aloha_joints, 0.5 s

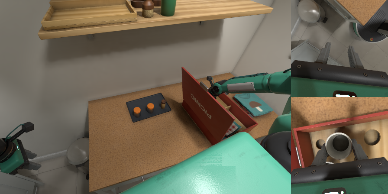R joints 75 74 -121 76 97 -21 2, 540 -651 96, 40 0 -92, -1 -100 0, 57. L joints 54 67 -68 126 74 -82 -13, 445 287 274, 4 -11 -99, -94 -35 0, 44. Torso joints 833. Base. Head -24 48. Camera 127 -33 822, 61 -27 -75, -41 -91 0
[0.944, 1.167, -1.187, 2.201, 1.293, -1.431, -0.227, 0.40, 1.302, 1.289, -2.104, 1.326, 1.698, -0.374, 0.026, 0.52, 0.833, 0.000, 0.000, 0.000, -0.418, 0.839]

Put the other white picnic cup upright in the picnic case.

[0.944, 1.167, -1.187, 2.201, 1.292, -1.431, -0.226, 0.40, 1.230, 1.247, -2.084, 1.270, 1.757, -0.329, -0.020, 0.43, 0.833, 0.000, 0.000, 0.000, -0.417, 0.841]
